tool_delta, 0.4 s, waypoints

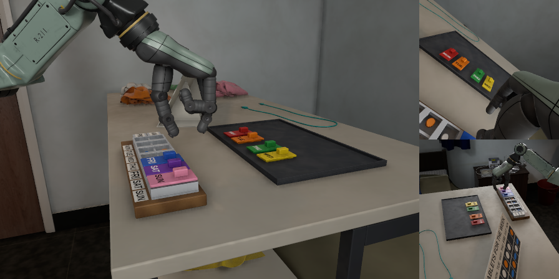R -43 132 529, 2 100 0, 95 -1 32, 19, tips 19 30 148, 20 82 150, 8 52 90, -13 48 79. Base. Camera 230, -1 29 96, 100 3 0

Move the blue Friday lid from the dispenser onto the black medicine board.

R499464506501500500499t500499500i500500500m500500500r500500499 B500500500
